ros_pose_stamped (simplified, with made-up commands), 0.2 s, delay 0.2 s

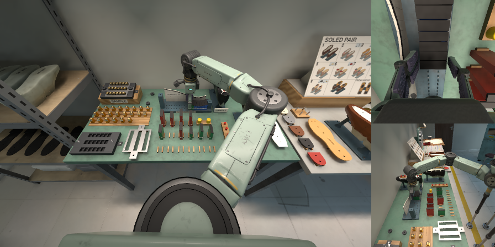R 803 -10 55, 0 0 -100, -100 -3 0, 63. Base. Head 1 50. Camera 233 2 543, 64 1 -77, 2 -100 0
pose: {position: {x: 0.8034, y: -0.0099, z: 0.0548}, orientation: {x: -0.716, y: 0.698, z: 0.000, w: 0.001}}
gripper: {position: 0.0626}
base: {forward: 0.0000, left: 0.0000, turn_left: 0.000}
head: {pan: 0.020, tilt: 0.878}

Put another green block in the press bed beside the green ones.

pose: {position: {x: 0.8034, y: -0.0099, z: 0.0780}, orientation: {x: -0.717, y: 0.697, z: 0.000, w: 0.002}}
base: {forward: 0.0000, left: -0.0001, turn_left: 0.000}
